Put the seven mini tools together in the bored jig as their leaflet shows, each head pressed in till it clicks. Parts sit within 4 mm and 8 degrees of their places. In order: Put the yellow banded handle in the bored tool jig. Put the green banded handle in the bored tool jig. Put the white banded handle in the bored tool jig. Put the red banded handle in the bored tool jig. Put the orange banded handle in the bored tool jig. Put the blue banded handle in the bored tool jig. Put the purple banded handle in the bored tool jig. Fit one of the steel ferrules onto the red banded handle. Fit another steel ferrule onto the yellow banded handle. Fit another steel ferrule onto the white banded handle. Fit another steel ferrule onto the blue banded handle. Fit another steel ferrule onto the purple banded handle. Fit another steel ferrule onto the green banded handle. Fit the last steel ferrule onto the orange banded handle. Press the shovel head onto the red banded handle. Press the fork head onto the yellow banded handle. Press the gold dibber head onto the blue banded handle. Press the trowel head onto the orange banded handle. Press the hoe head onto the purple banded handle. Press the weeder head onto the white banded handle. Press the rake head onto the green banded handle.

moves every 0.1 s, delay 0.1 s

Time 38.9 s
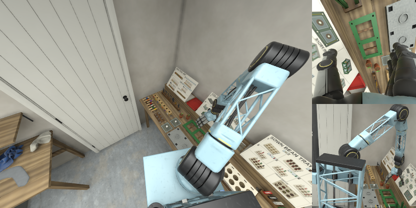C550 R626728380500600500402500482152t500408676i530590678m500590678r470590678e611551341 E490550

hold
E505501
E519502
E539504
E563506
E587509
E610511
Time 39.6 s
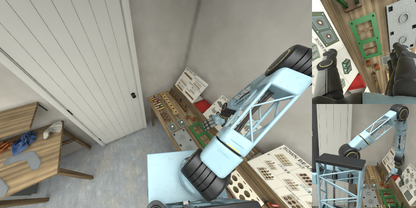C551 R645727362500600500400500495152t500408676i530590678m500590678r470590678e625551326 E497550

E630513
E648515
E662517
E673518
E680518
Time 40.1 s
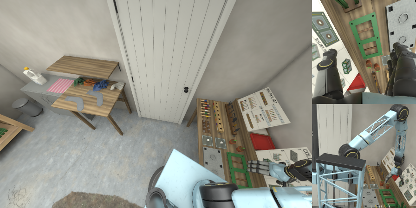C555 R696726239500600500420500561152t500408676i530590678m500590678r470590678e657549224 E537555

E684518
E684518
E680518
E671518
E659516
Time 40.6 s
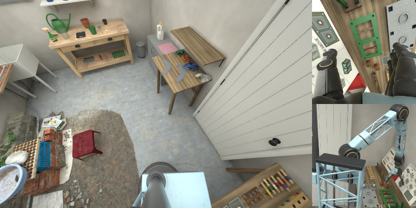C561 R616724074500600500506500600152t500408676i530590678m500590678r470590678e582547098 E594560

E644515
E626513
E605511
E582508
E557505
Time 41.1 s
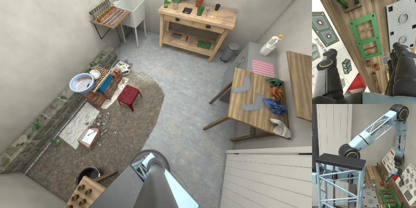C565 R474723039500600500574500567152t500408676i530590678m500590678r470590678e467546080 E638565

hold
hold
hold
hold
hold
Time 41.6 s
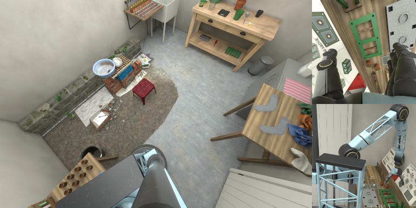C566 R437722049500600500586500552152t500408676i530590678m500590678r470590678e437546090 E649566

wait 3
Ri500507497r500507497
Ri500517491r500517491
Ri500523487r500523487
Ri500522486r500522486
Ri500516489r500516489
Ri500511492r500511492
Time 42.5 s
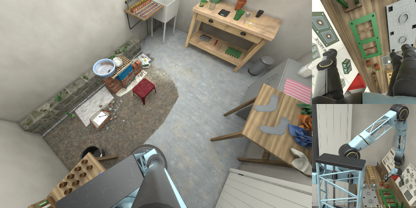C566 R437722049500600500586500552152t500407676i530612666m500590678r470612666e437546090 E649566

Ri500507494r500507494
hold
Ri500502498r500502498 B499500499
B493500492
B482500479
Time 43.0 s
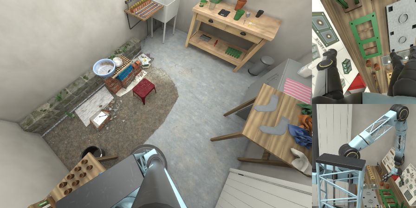C566 R437722049500600500586500552152t500407676i530624657m500590678r470624657e437546091 E649566

R498499502 B470501465
B460502453
R498500501 B451502443
B443503438
B440503430
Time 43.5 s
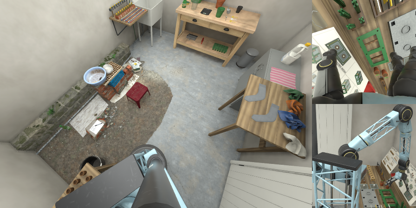C565 R431725056498600502585501552152t500407676i530625657m500590678r470625657e425546105 E649566

B438504429
R496494515 B440503432
B444503437
B451502443
R522515468 B461502453
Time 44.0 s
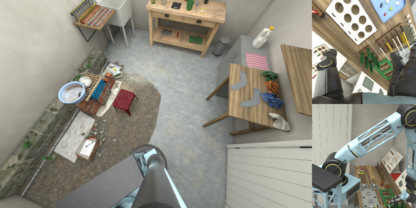C567 R435718049501600498586500551152t500407676i530625657m500590678r470625657e439544085 E649566

B473501465
B484501480
R498496504
B498500503
R494495512 B498500511
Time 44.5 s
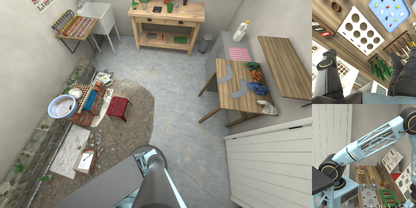C565 R436724050499600501585500552152t500407676i530625657m500590678r470625657e435547095 E649566

R501499500 B499500519
B501500526
B501500533
R499497504 B500500538
B500500544
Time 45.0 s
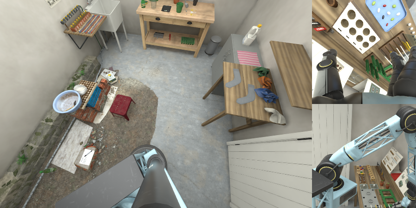C566 R437723049500600500586500552152t500407676i530625657m500590678r470625657e437546091 E649566

B500500550
B500500555
R500499501 B500500559
B500500564
R501501499 B500500569
